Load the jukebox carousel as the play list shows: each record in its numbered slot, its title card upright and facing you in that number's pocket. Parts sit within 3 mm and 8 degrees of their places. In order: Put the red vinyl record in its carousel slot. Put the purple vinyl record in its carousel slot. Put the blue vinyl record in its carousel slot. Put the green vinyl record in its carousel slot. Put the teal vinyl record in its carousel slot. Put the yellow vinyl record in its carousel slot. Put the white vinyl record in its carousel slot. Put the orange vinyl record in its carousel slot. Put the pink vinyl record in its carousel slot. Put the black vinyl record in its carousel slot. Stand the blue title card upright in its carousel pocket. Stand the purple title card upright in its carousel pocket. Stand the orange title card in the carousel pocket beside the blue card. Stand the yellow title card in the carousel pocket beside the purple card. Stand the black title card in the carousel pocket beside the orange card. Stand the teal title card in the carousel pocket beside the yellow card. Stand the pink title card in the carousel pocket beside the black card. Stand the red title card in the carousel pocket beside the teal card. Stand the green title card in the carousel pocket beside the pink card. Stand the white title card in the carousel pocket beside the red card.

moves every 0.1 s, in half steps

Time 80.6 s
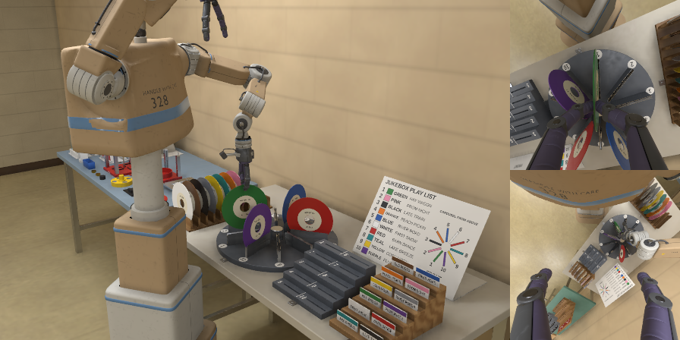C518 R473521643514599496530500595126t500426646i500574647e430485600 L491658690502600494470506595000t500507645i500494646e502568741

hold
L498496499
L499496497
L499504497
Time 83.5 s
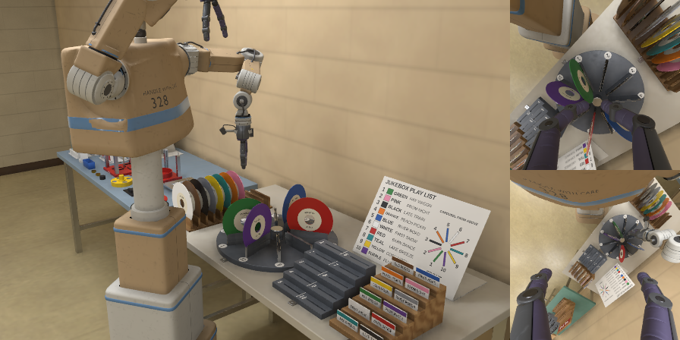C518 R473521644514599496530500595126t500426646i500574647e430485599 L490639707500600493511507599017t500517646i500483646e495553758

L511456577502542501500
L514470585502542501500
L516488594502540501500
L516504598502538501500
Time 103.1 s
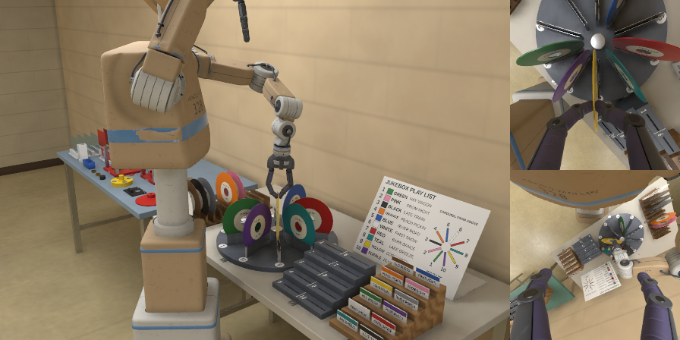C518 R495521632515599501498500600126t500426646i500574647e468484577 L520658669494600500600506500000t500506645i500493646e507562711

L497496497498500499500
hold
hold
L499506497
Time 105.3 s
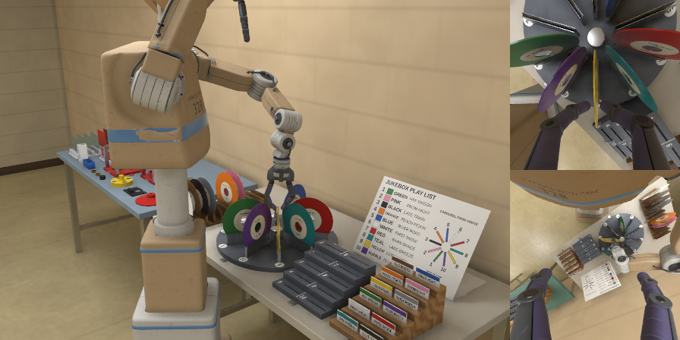C518 R495521632515599501498500600126t500426646i500574647e468484577 L521667669495600500600505500016t500517646i500484646e506569709

L480436515502498501500
L461432536502496501500
L442434555500494500500e476460572
L430450567499490502500e465462581
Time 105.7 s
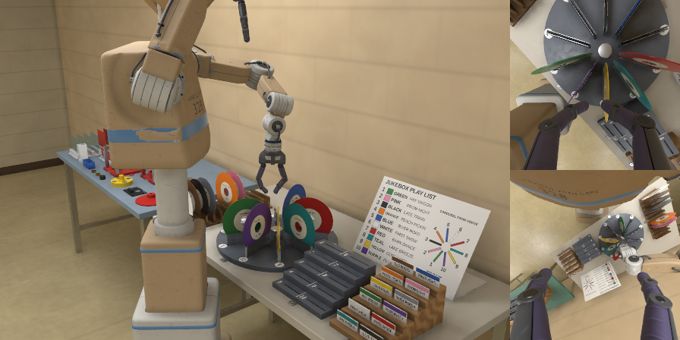C518 R495521632515599501498500600126t500426646i500574647e468484577 L512654678496600500600504503018t500517646i500483646e504561721

L422466578501488503500e457464581
L420486579501488503500e447476579
L420498579501486503500e434490579
L420510579499486502500
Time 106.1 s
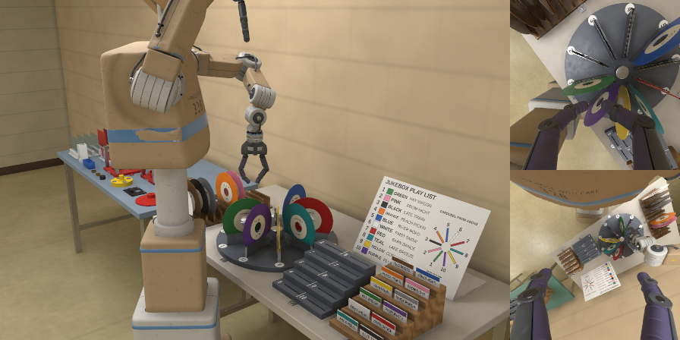C518 R495521633515599501498500600126t500426646i500574647e469484577 L496652695495600499599505513018t500517646i500483646e492556738

L420518579499486502500
L420526577502484501500
L420528577502482501500
L418526576500482500500
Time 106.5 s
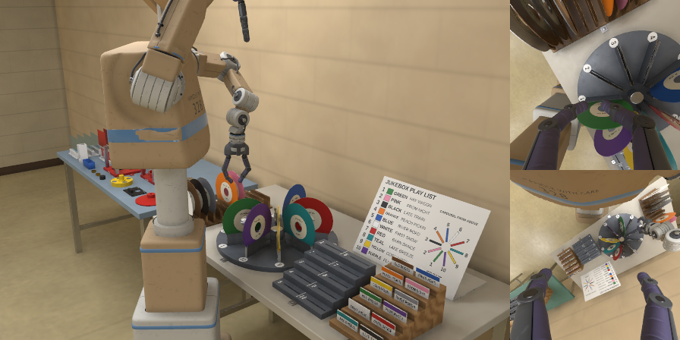C518 R495521633515599501498500600126t500426646i500574647e469484577 L480658711495600499597505524018t500517646i500483646e472558752

L419522573500482500500
L412516568500480500500
L408510563500480500500
L402504556501480498500
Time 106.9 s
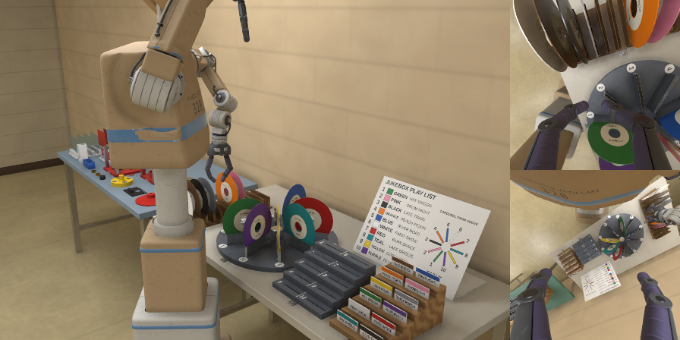C518 R495521633515599501498500600126t500426646i500574647e469484577 L462662726495600498592506538018t500517646i500483646e448553760

L398500553501480498500
L397500546500480500500
L393506543500480500500e437454492
L397514540501480498500e474460496
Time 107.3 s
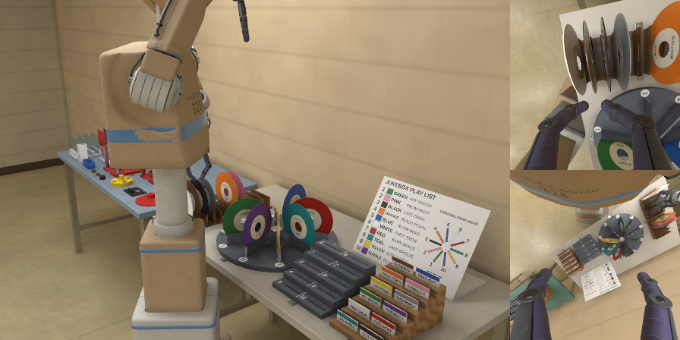C518 R495521632515599501498500600126t500426646i500574647e469484577 L440663736495600498586506551018t500517646i500483646e430544760

L399516539501482498500e501478498
L421514529501486498500e510494501
L441512521501490498500e514506502
L470506509e512508502
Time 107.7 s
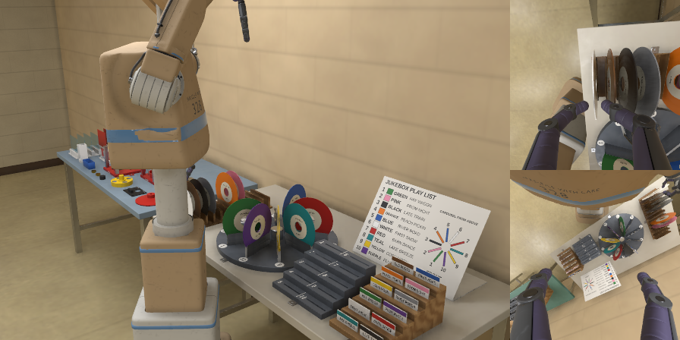C518 R495521633515599501498500600126t500426646i500574647e469485577 L426667742496600497581505558018t500517646i500483646e431542760

L487500502
hold
hold
L499516496t500496500i500504500
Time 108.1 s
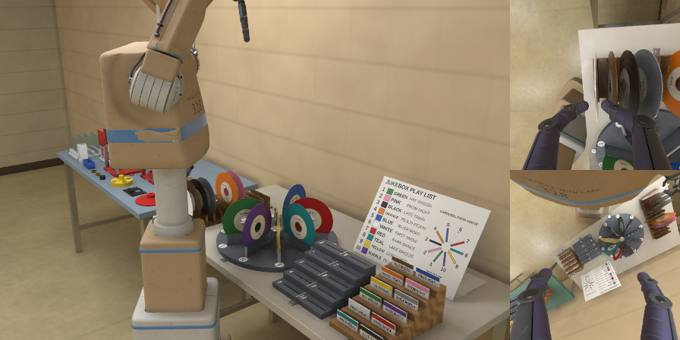C518 R495521632515599501498500600126t500426646i500574647e469485577 L425667742496600497581505558018t500517646i500483646e431542760

L499532496499498502500
L499534496t500496500i500504500
L499524497t500496500i500504500
L499512497t500496500i500504500
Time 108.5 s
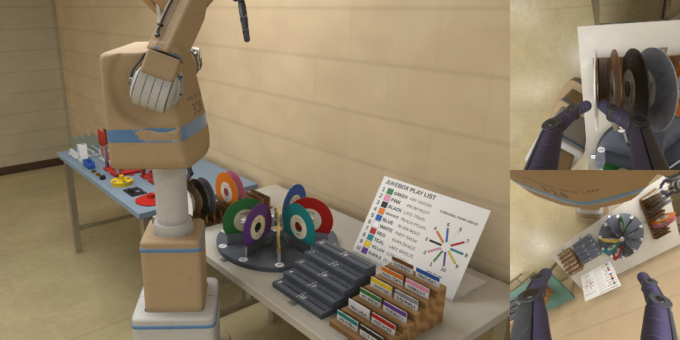C518 R495521633515599501498500600126t500426646i500574647e469485577 L425674742495600497581506559007t500512646i500488646e436549760

Lt500496500i500504500
Lt500496500i500504500
Lt500496500i500504500
Lt500496500i500505500
L499498497t500498499i500504498
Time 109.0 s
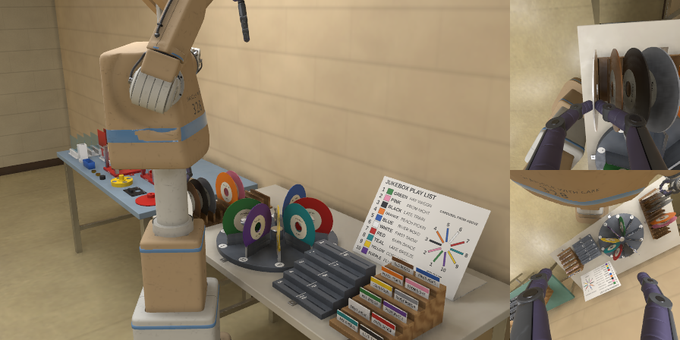C518 R495521632515599501498500600126t500426646i500574647e469485577 L425674742495600497581506559000t500507646i500492647e436550760

Lt500492496i500513494
Lt500487492i500521488
Lt500485492i500522488
Lt500485492i500522488
